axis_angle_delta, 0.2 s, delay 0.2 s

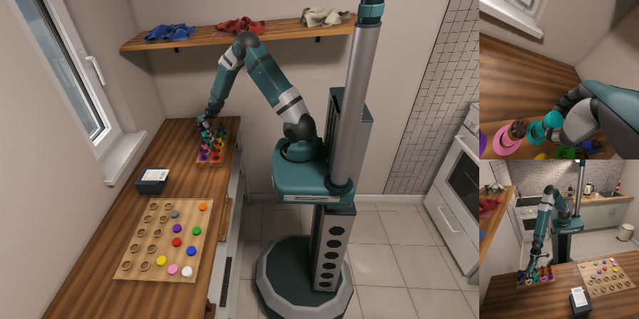R 528 -326 121, 5 4 -100, 75 -66 1, 29, tips 15 23 124, 22 67 126, 4 67 125. Base. Camera 118 817 870, 16 -76 -62, -99 -13 -10

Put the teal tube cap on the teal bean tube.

position: 0.0 0.0 -0.3; rotation: -0.47 -0.74 0.48 0.1; gripper: 1.4; thumb: 0.1 0.7 -0.1; index: -0.1 -0.6 -0.2; middle: 0.0 -0.1 -0.1
base: 0.0 0.0 0.0
